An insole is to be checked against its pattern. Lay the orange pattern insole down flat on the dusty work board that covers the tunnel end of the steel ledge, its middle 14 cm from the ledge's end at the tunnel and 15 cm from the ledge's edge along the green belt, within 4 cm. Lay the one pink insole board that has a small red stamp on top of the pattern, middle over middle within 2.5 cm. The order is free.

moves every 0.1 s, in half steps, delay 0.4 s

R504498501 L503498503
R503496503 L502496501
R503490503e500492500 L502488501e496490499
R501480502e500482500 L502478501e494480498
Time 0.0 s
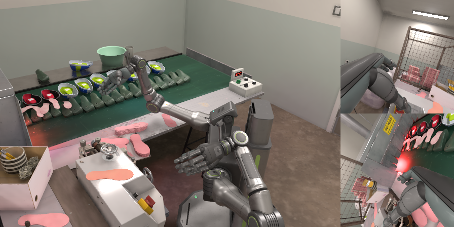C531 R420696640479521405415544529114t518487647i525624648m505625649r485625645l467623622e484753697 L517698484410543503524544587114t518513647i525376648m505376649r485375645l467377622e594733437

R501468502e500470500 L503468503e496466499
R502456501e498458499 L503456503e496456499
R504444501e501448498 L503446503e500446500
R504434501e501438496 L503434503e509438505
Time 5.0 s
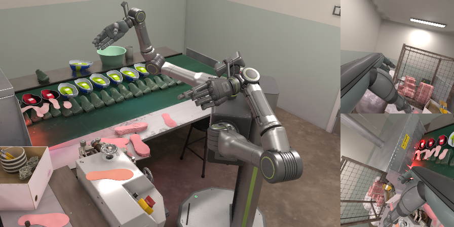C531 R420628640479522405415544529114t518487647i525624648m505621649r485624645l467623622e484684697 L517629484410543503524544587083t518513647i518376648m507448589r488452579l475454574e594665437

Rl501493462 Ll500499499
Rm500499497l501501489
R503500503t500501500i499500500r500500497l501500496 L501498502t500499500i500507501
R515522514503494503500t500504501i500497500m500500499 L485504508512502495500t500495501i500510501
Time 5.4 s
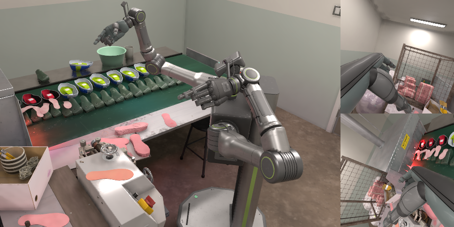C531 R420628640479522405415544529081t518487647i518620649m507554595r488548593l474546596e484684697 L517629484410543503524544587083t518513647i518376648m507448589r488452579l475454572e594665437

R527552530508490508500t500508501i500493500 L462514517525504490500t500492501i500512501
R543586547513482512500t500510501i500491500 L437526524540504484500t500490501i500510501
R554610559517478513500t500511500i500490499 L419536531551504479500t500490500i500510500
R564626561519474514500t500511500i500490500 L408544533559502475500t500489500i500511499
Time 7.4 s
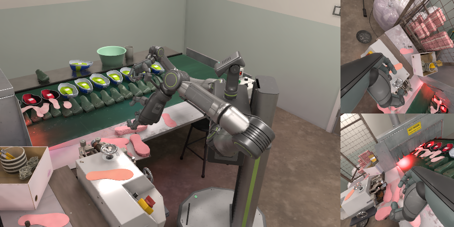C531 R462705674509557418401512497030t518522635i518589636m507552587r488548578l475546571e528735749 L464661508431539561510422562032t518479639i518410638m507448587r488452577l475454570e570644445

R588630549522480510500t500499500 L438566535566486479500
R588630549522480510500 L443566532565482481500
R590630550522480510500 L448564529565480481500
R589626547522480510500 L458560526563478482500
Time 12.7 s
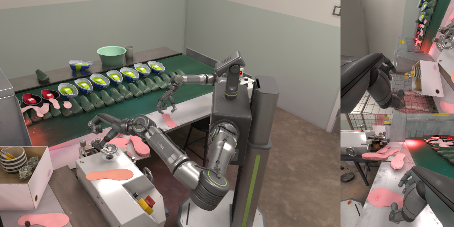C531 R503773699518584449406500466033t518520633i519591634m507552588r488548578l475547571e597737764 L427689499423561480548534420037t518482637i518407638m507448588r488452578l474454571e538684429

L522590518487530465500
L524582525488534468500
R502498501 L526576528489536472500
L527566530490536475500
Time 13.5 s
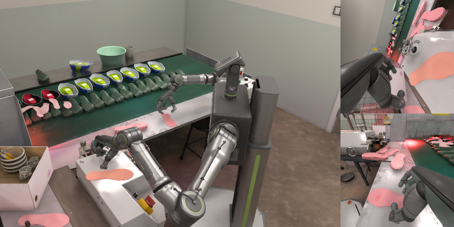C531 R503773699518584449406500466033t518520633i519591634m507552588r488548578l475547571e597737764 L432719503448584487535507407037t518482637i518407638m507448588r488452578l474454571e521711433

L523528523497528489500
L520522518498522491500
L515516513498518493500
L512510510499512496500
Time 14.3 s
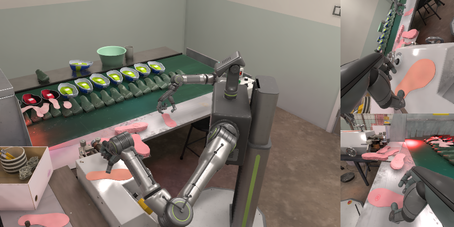C531 R503773699518584449406500466033t518520633i519591634m507552588r488548578l475547571e597737764 L439731511458591498505500400037t518482637i518407638m507448588r488452578l474454571e512725439

hold
hold
hold
L502498499
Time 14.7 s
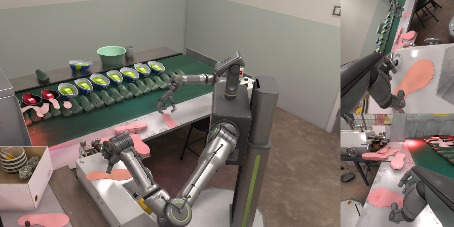C531 R503773699518584449406500466033t518520633i519591634m507552588r488548578l475547571e597737764 L440732512459591499503500400037t518482637i518407638m507448588r488452578l474454571e511726439

L505496497
hold
hold
L502498499
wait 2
R501508498 L498510501
R499518496 L493520502
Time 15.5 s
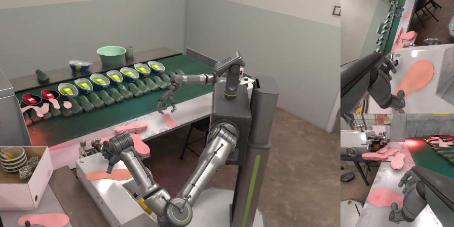C531 R503773699518584449406500466033t518520633i519591634m507552588r488548578l475547571e597737764 L440732512459591499503500400037t518482637i518407638m507448588r488452578l474454571e511726439

R499530496 L491532504
R497534495 L491538502
R499534496 L496540501500502500500
R501530496 L498536499
R502526499 L500530500
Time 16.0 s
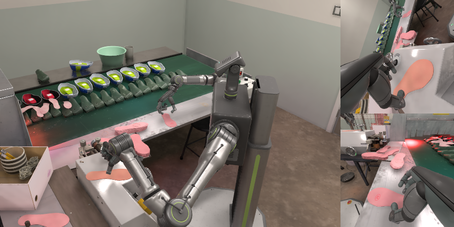C531 R503774699519584449406500466033t518520633i519591634m507552588r488548578l475547571e597739764 L439734512459591499503500400037t518482637i518407638m507448588r488452578l474454571e511727440

R502522499 L500524500500500500500
R502520501 L502520501
R502518501 L502516501
R502516501 L502516501
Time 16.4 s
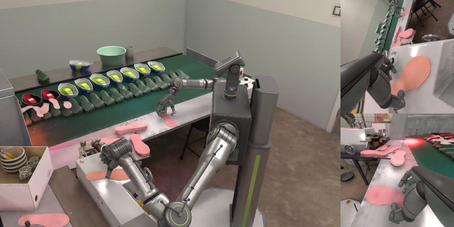C531 R503780698518584449406500466033t518520633i519591634m507552588r488548578l475547571e597747761 L438740512459591499503500400037t518482637i518407638m507448588r488452578l474454571e511732441

R500512500 L501520498i500499500
Lt501500501
L500520500
R501510498i498501501
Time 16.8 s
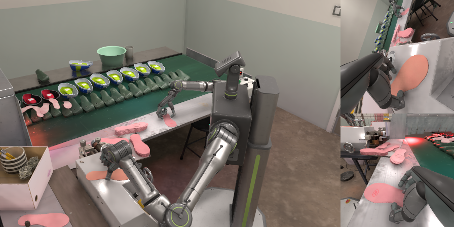C531 R503783698518584448406500466033t519520633i519591634m507552588r488548578l475547571e597751760 L438742512459591499503500400037t517483636i518407638m507448588r488452578l474454571e512734441

Rt498499501 Lt503501501
Lt503501502i500499502
Rt497499501 Li501499502
Rt499502497i500499497 L498518499t503498498i501502498
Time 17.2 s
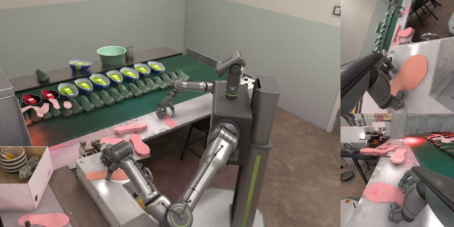C531 R503783698518584449406500466033t520520632i519591634m507552588r488548578l475547571e597752759 L438742512458591499503500400037t516482636i517406637m507448588r488452578l474454571e512735441

R502512499t500505496i501496496 L496518499t504494492i502504492
R503512497 Lt503494492
Rt499504498i500495499 L496512499t503495495i501506496
Ri500495500 L501504498t501501502i500502500
Rt499502500 Lt500499502i500505500m500500499r500500499l501500499
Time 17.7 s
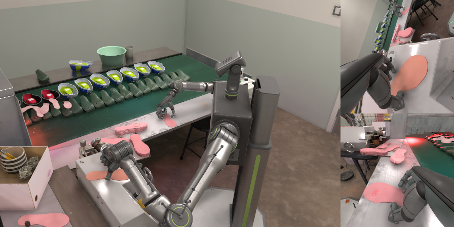C531 R503784698518584449406500466032t520520631i519590632m507552588r488548578l475547571e597752759 L438743512459591498503500400037t516482635i518406636m507448588r488452578l474454571e511735441

Rt498499502i500498500 Lt501497501i501507499m500500496r500500496l501500497
Rt499502501i501496499m500500497r500500497l500500497
Rm500500496l501500497 Lt501496500i501507498m500500496r500500496l501499497
Rt499504498i501493498r500500496 Lm500500496r500500497l501499497
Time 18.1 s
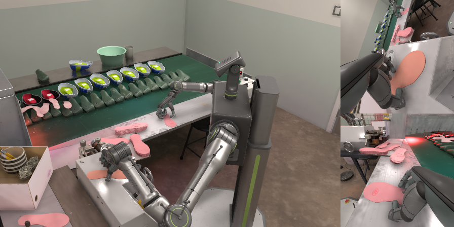C531 R503784698518584449406500466027t520524628i520586629m507552588r488548578l475547571e597753759 L437744512459591499503500400031t518477629i519409630m507448588r488452578l474454571e511736442

Rm500500496r500500497l501501497
Rm500500496r500500497 Lm500500496r500500497l500500497
Rm500500496r500500497l501501497
R502502499i501493499m500500496r500501497l500501497 L501502498m500500496r500499497l500500497
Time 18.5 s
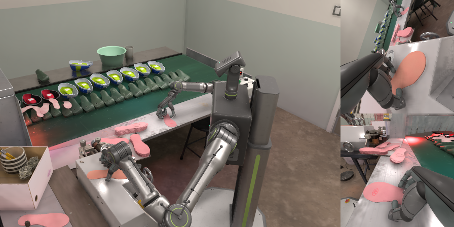C531 R503784698519584449406500466026t521525629i520586629m507552585r488548576l475547568e597753759 L438744512459591499503500400031t518478630i519410630m507448584r488452574l475453567e511736442

R502496499 L499488498m500500497r500499497l500499497
R502488499m500500496r500501497l500500497 L497468497
R503476497 L488434497502496501500m500499498r499499498
R501464498m500501497r500501497l500501498 L478404496499492502500t500494499l500499499
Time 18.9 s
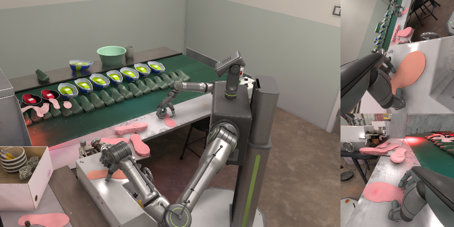C531 R503784698518584449406500466027t521525628i520586629m507552581r488548572l475548565e597753759 L438744512459591498503500400031t518478630i519410630m507448579r489452571l475453564e511736442

R495454496 L462376496499484502500
R487446496 L445360497499478504500i501505499m500499499r500498499l500499499
R474442491500502500500t500504499m500501499r499502499l500501499 L429352503501474504500
R463438485 L417352514501470504500
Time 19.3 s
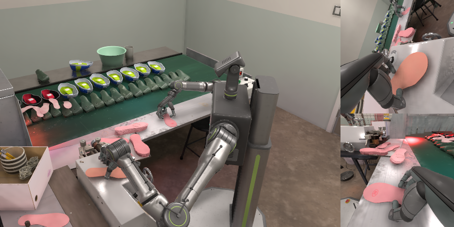C531 R503783698519584449406500466026t520525628i520586630m507552576r489549569l475548562e597751759 L436739512459591499504500400032t518479631i519411630m507447576r488451568l474452562e510734442

R450436480500504500500 L404364534499468504500
R442436478499506502500 L389382555499464504500
R436436476499506502500 L379404579499462504500
R434436476499508502500 L374424596498462506500
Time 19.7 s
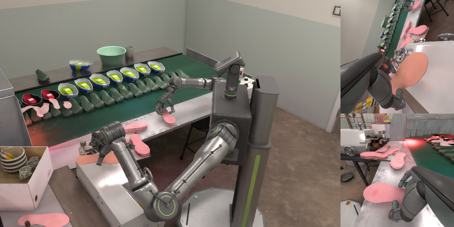C531 R500775697518584449406500466027t520525629i520586630m507553575r488551567l474550561e594746762 L427718511458591494514500401032t518478631i519411630m507446575r488449567l474451561e498725448

R433438473500508500500 L374444610496462505500
R431440473500508500500 L374460619496462505500
R429440470500510500500 L376476626496462505500
R430442468499510502500 L379488630496460505500
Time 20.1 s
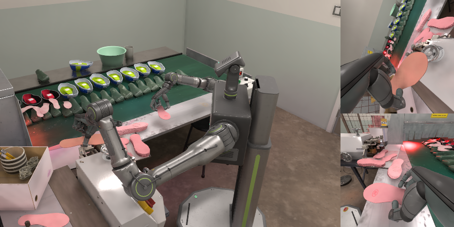C531 R491765694517584448405500469027t520525629i520586630m507553574r488551567l474550560e583748761 L410700519459590487532501405032t518478631i519411630m507446575r488449567l474451561e477719468

R430442466499510502500 L384502636496460505500
R430444466499510502500 L389516639495458505500
R429444464500510500500 L395536639495458505500
R428446461500510500500 L403554639494458507500
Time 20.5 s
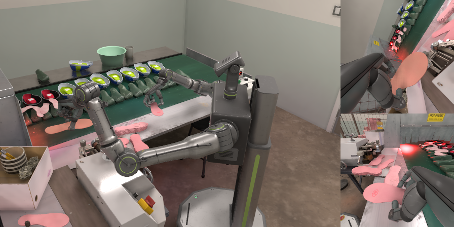C531 R480756690515584448404500473027t520525629i520586630m507553574r488551567l474550560e567753757 L390694536462590479551501414032t518478631i519411630m507446575r488449567l474451561e462714497

R428446459500510500500 L415578634494458507500
R429448457501512502500 L428596627494460507500
R429450457501512502500 L441618616494462507500
R427454455501512502500 L452634605494464507500
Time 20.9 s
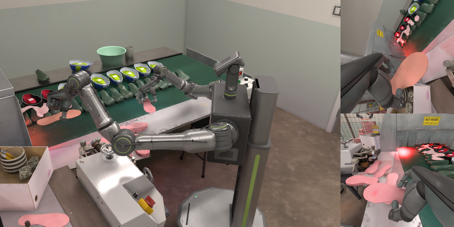C531 R469748685512584446402500478027t520525629i520586630m507553574r488551567l474550560e550756751 L373697556468590469568499427032t518478631i519411630m507446575r488449567l474451561e456709525

R428456451500512500500 L464648592494464507500
R429458449500512500500 L472658577494466507500
R429460449500512500500 L485666562494468507500
R431460450501512502500 L495672548495468505500
